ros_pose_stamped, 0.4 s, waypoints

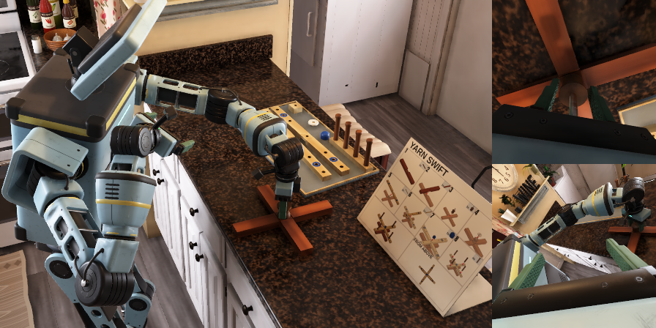R 281 -115 410, 18 90 -40, 86 -35 -39, 110. L 565 59 51, -1 2 -100, 3 100 2, 53. Base. Camera 635 -1348 1209, -11 81 -58, 99 14 1
right_pose: {position: {x: 0.2813, y: -0.1150, z: 0.4101}, orientation: {x: -0.748, y: -0.378, z: -0.338, w: 0.429}}
right_gripper: {position: 0.1100}
left_pose: {position: {x: 0.5646, y: 0.0589, z: 0.0514}, orientation: {x: -0.015, y: -1.000, z: -0.009, w: 0.005}}
left_gripper: {position: 0.0526}
base: {forward: 0.0000, left: 0.0000, turn_left: 0.000}

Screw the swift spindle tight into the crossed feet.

right_pose: {position: {x: 0.2815, y: -0.1151, z: 0.4105}, orientation: {x: -0.749, y: -0.377, z: -0.338, w: 0.428}}
left_pose: {position: {x: 0.5648, y: 0.0589, z: 0.0534}, orientation: {x: 0.421, y: -0.907, z: -0.009, w: -0.001}}
base: {forward: -0.0001, left: 0.0004, turn_left: 0.000}
